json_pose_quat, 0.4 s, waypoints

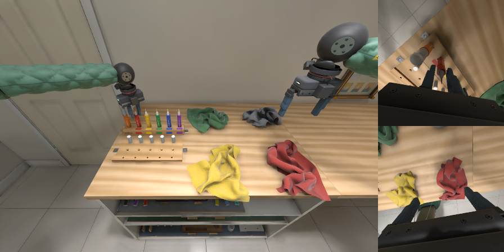R 536 -400 260, 0 0 -100, 0 -100 0, 110. L 743 254 119, 0 0 -100, 64 -77 0, 27. Base. Camera 146 -4 532, 77 -2 -64, -3 -100 0
{"right": {"position": [0.536, -0.400, 0.260], "rotation": [0.000, 1.000, 0.000, -0.001], "gripper": 0.110}, "left": {"position": [0.743, 0.254, 0.119], "rotation": [0.000, 0.941, 0.339, -0.002], "gripper": 0.027}, "base": [0.000, 0.000, 0.000]}

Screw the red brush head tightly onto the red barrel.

{"right": {"rotation": [0.001, 1.000, 0.000, -0.001]}, "left": {"rotation": [0.000, 0.694, 0.720, -0.002]}}
